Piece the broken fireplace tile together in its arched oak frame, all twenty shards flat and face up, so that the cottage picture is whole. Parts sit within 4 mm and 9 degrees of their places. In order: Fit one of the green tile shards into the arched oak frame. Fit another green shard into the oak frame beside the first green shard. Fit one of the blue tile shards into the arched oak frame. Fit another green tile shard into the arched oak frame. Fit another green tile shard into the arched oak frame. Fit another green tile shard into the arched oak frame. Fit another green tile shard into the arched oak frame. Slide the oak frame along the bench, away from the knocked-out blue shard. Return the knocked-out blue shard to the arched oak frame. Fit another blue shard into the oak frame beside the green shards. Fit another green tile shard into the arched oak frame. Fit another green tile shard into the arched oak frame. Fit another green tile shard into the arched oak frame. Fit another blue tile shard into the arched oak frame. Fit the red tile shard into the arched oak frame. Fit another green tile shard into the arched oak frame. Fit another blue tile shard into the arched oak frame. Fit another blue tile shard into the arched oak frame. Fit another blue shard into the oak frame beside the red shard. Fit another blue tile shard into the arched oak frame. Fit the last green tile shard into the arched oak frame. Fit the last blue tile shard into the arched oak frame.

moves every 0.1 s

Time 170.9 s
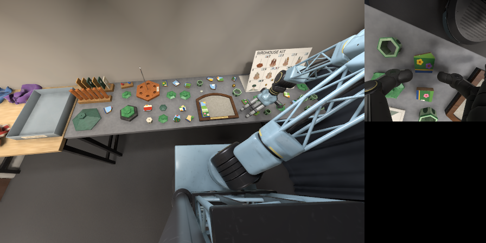C563 R637688375497600499409497458050t500462659i530624657m500535661r470625656e616526311 E498563

R501507498
R501514496
R501517497
R500514499
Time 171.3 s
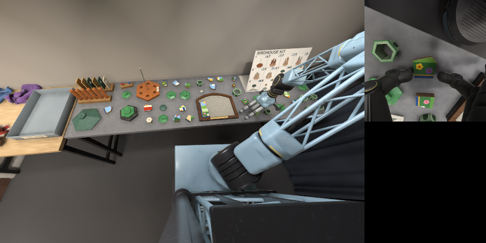C563 R637694374497600498409497458050t500462659i530624657m500535661r470625656e618529313 E498563

R499511500
R500507500
R500503500
R500501500
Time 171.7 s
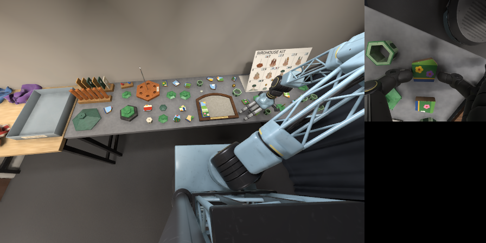C563 R637696374497600499409497458050t500462659i530624657m500535661r470625656e619531315 E498563

Rt500502498m500498499
Rt500505498m500495499
Rt500509499m500492499
Rt500511500m500495500
Rt500500499m500496500
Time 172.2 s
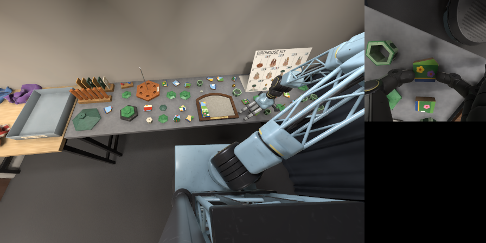C563 R637696374497600499409497458041t500468659i530624657m500531661r470625656e619531315 E498563

Rt500500498i500498502m500493498r500497502
Rt500501498i500494505m500491497r500493506
R500498500i500493506r500493506
R500495500i500492506m500493498r500492506
